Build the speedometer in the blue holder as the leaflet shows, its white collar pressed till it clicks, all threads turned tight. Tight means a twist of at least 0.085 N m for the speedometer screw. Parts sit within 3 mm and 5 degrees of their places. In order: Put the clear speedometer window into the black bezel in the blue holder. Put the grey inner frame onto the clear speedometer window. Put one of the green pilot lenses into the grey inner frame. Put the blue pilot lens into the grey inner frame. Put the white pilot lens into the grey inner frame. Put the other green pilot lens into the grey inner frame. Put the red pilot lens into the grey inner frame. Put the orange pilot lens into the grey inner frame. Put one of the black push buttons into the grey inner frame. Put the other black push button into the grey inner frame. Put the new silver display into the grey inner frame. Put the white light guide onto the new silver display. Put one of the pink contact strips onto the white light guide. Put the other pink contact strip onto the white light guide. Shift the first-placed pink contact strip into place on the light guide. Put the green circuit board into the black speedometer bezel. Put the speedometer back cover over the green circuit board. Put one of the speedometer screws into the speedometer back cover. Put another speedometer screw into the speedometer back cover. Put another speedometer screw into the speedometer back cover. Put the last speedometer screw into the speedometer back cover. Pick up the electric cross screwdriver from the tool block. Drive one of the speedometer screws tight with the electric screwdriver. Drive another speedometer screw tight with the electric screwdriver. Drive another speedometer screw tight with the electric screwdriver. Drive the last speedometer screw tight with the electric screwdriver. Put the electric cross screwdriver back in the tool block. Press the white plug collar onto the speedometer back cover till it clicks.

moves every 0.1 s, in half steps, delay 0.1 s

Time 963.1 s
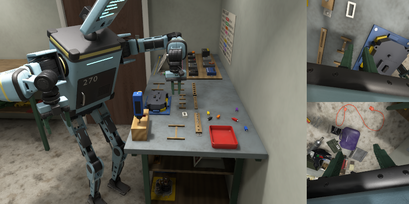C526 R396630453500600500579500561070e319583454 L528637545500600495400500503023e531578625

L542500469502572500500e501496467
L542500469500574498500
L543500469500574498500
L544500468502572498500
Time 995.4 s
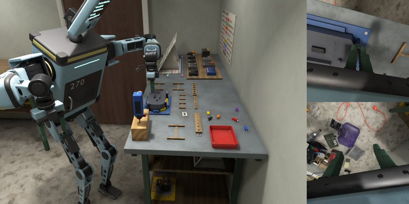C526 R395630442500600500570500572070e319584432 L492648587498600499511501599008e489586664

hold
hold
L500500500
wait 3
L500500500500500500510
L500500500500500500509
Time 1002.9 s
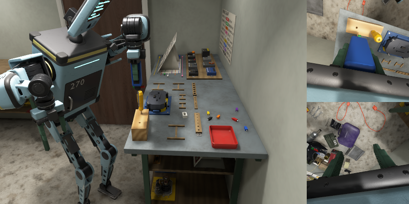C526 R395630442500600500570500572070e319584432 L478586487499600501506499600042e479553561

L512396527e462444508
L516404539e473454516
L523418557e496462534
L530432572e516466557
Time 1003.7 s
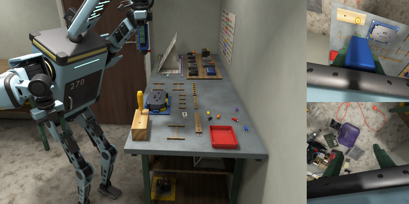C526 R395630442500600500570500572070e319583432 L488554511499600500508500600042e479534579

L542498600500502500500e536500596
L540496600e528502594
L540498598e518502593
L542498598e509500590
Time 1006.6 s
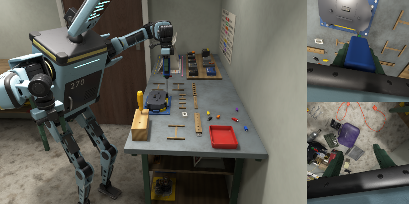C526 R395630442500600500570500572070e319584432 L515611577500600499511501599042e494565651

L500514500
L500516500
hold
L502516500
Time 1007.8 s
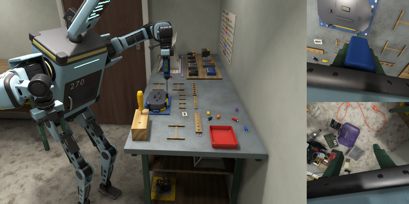C526 R395630442500600500570500572070e319584432 L515612577500600500511500599042e495565651

L502516500
hold
hold
hold
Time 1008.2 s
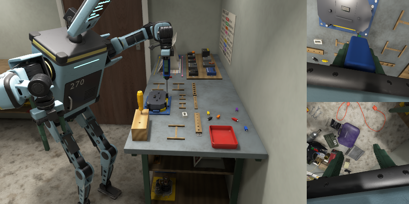C526 R395630442500600500570500572070e319584432 L515612577500600500511500599042e495565651

L500516500
hold
hold
L502514500
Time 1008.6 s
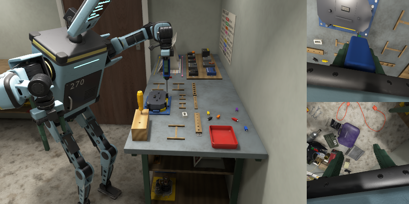C526 R395630442500600500570500572070e319584432 L515612577500600500511500599042e495566651

L502516500
hold
hold
hold
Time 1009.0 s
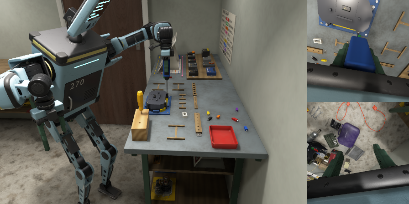C526 R395630442500600500570500572070e319584432 L515613577500600500509500600042e495566651

hold
hold
hold
L502518500
hold
L502516500
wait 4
L500518500
hold
hold
L502508500498498502500
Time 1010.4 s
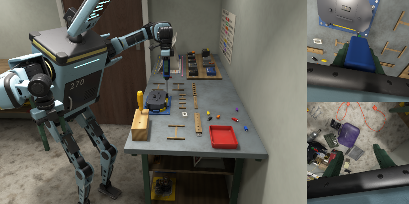C526 R395630442500600500570500572070e319584432 L515613577500600500510500600042e495566651

L502500502498492502500
L500496500
L500488500500496500500
L498468498
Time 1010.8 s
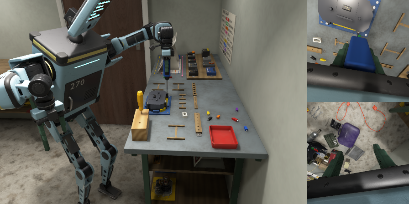C526 R395630442500600500570500572070e319584432 L516613577499600499506501600042e495566651

L496452494
L480452475500502500500
L461460452500504500500
L444474431500504498500e509462449
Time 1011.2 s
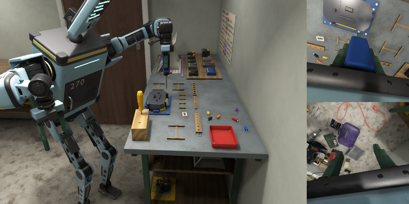C526 R395630442500600500570500572070e319584432 L514604575499600499506501600042e495563649

L435486422500504500500e510462439
L433494418500506500500e512466429
L433502418e509470425
L433510420500504500500e507474423
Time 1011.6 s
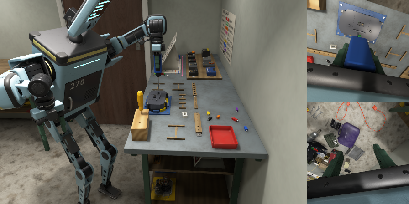C526 R395630442500600500570500572070e319583432 L499601557500600500510500599042e498553631

L439516426500504500500e505482426
L457524447498504500500e505494446
L476532471e506508470
L491520491e503506490
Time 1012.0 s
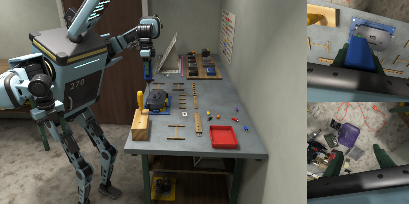C526 R395630442500600500570500572070e319584432 L488604543500600500512500599042e498551620

Le500500498
hold
hold
hold
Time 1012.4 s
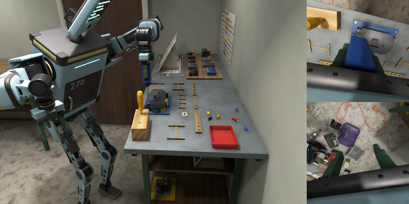C526 R395630442500600500570500572070e319584432 L487607542500600499512501599042e499552619

L496504500
L492510502
L492512502
L496512500
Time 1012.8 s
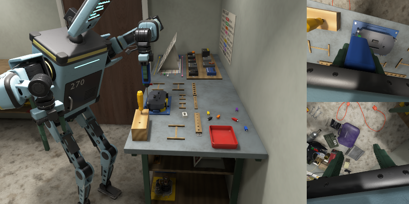C526 R395630442500600500570500572070e319584432 L486609543500600499512501599042e499552619

L500512500
L500512500
L500512500
L500514500
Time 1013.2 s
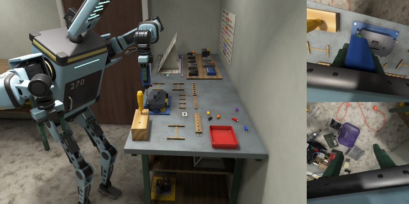C526 R395630442500600500570500572070e319584432 L486611543500600499512501599042e499553619

L502516500
hold
hold
hold
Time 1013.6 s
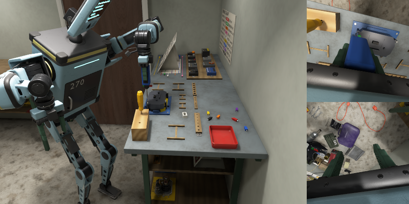C526 R395630442500600500570500572070e319584432 L486611543500600499512501599042e500553619

hold
hold
hold
L500514500500502500500
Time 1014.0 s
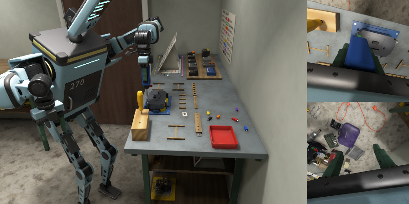C526 R395630442500600500570500572070e319584432 L486611543500600499512501599042e500553619

hold
L502514500
L502514500
hold
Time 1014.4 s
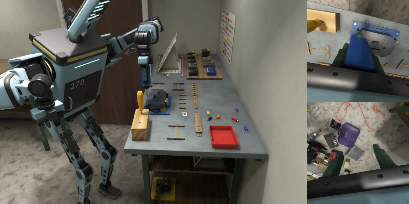C526 R395630442500600500570500572070e319584432 L486612543500600499513501599042e500554619

L500514500
L500514500
L500516500
hold
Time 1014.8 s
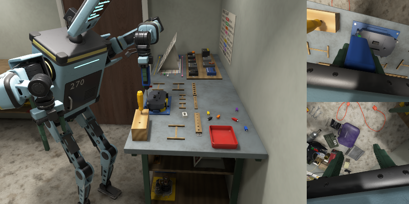C526 R395630442500600500570500572070e319584432 L485612543500600499513501599042e500554619

L502514500
L502514500
L502514500
L500516500
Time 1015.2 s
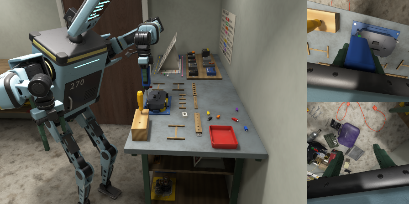C526 R395630442500600500570500572070e319584432 L486612542500600499513501599042e500554619

hold
hold
hold
L502516500
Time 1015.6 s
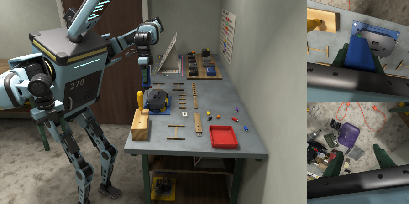C526 R395630442500600500570500572070e319584432 L486612543500600499512501599042e500554618

hold
hold
hold
hold
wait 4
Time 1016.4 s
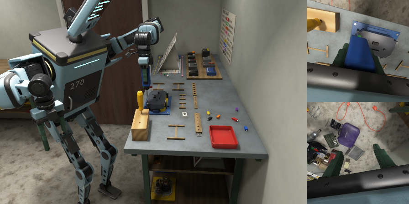C526 R395630442500600500570500572070e319584432 L486612543500600499511501599042e500554618

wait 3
L500508500500496500500
L500500500500492500500
L500494500500492500500
L500486500
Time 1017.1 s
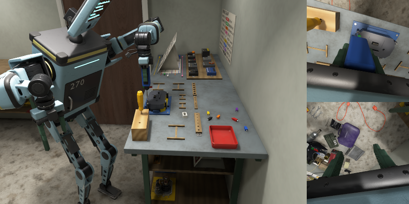C526 R395630442500600500570500572070e319584432 L486612542500600500509500600042e500554618

L500468502
L500454506
L504452532500502500500
L510462562500504500500e490496563
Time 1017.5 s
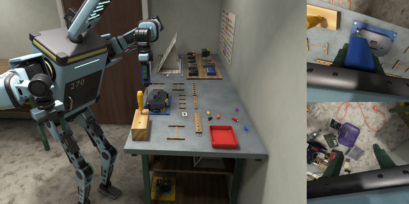C526 R395630442500600500570500572070e319584432 L486607543500600499507501600042e499552619

L515474587e487508589
L516486601500504502500e484522599
L516496605e480536605
L516502605502504500500e474540600
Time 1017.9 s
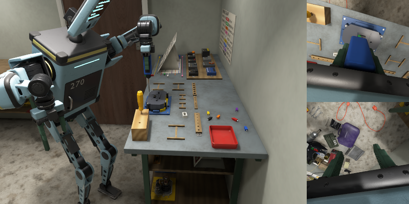C526 R395630442500600500570500572070e319583432 L489601560500600499509501600042e496554637

L516508603502504500500
L514516595
L510526568500502500500
L506530536
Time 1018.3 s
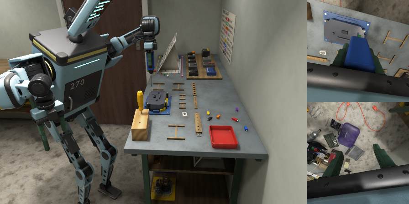C526 R395630442500600500570500572070e319584432 L492603584500600499512501599042e489567661

L503520512
L500506502
hold
hold
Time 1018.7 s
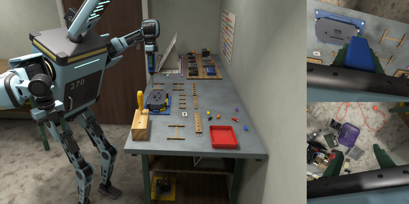C526 R395630442500600500570500572070e319584432 L493607587500600499513501599042e488569662

hold
L496504500
L494510502
L496512502
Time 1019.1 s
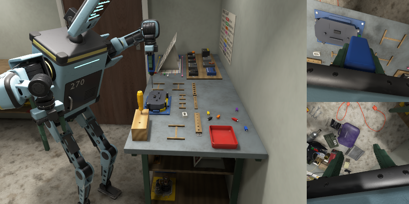C526 R395630442500600500570500572070e319584432 L492608587500600499512501599042e488569663

L498512500
L498512498
L500512500
L500512500
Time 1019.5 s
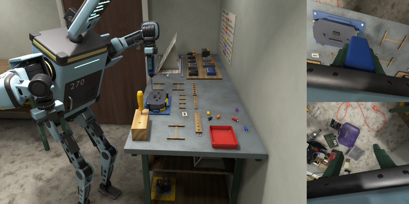C526 R395630442500600500570500572070e319584432 L492611587500600499512501599042e488570663

L500514500
hold
L502514500
hold
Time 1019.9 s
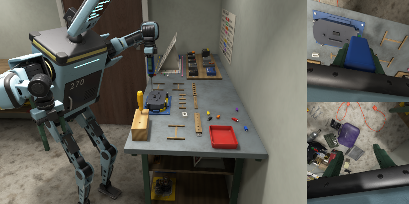C526 R395630442500600500570500572070e319584432 L492611587500600499512501599042e488570663

hold
hold
L500514500
hold
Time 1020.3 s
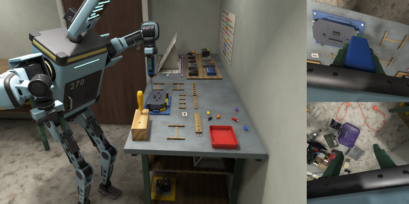C526 R395630442500600500570500572070e319584432 L492611587500600499512501599042e488571663

hold
hold
L500512500
L500514500
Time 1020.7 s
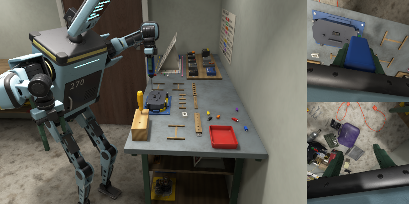C526 R395630442500600500570500572070e319584432 L492611587500600499512501599042e488571663

hold
hold
L502512500500502502500
hold
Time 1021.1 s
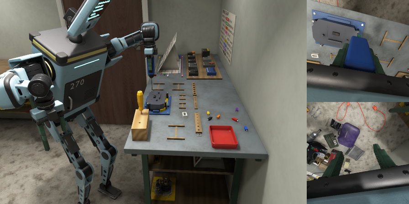C526 R395630442500600500570500572070e319584432 L492612587500600499512501599042e488571663

L500514500
hold
hold
hold
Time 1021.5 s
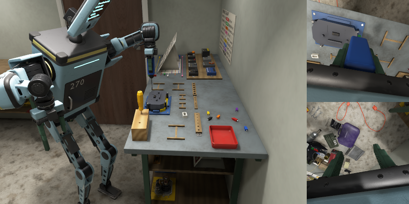C526 R395630442500600500570500572070e319584432 L492612587500600499513501599042e488571663

L500514502
hold
L500512500
hold
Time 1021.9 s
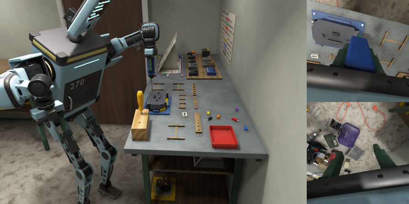C526 R395630442500600500570500572070e319584432 L492612587499600499512501599042e488571663

L500514500
hold
hold
hold
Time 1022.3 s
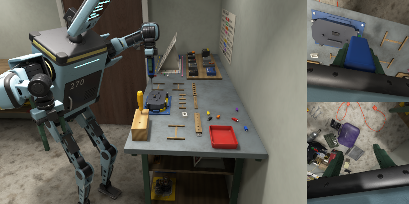C526 R395630442500600500570500572070e319584432 L492612587499600499511501599042e488571663

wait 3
L500512500500504500500
hold
L500514500
hold
hold
L500506500500498500500
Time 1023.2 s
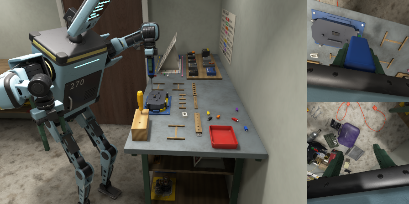C526 R395630442500600500570500572070e319584432 L492612587500600499511501599042e488571663

L500498500500492500500
L500492500500492500500
L500484500
L500468500
